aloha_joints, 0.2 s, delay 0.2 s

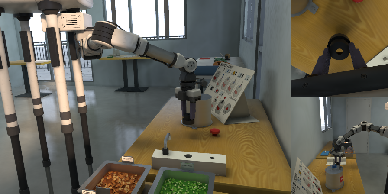R joints 74 103 -113 97 -80 66 -18, 697 -261 106, 1 0 -100, 59 -81 1, 40. Torso joints 671. Base. Camera 519 -1324 467, -1 97 -25, 100 0 -5
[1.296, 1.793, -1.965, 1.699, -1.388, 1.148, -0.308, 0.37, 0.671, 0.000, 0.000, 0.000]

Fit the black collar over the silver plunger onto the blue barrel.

[1.235, 1.894, -1.817, 1.734, -1.282, 1.280, -0.530, 0.32, 0.671, 0.000, 0.000, 0.000]
